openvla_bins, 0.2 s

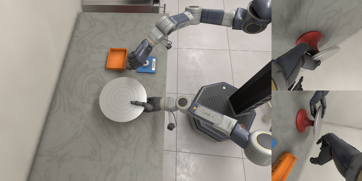R -31 -146 880, -76 15 63, -14 91 -38, 39, tips 15 10 125, 15 84 125, 6 44 74, -10 40 66, -21 39 60. L -14 61 828, -96 -25 -11, 20 -34 -92, 9, tips 15 -37 124, 20 -60 126, 5 -60 125, -13 -59 122, -28 -57 110. Base. Camera 1757, -8 -39 -92

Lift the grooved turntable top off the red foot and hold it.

128 128 128 128 128 128 104 128 128 128 128 128 128 128 128 128 128 128 128 128 128 128 127 123 116 128 128 128 0 128 128 128 128 128 128 128 128 128 128 128 128 128 128 128 128 128 128
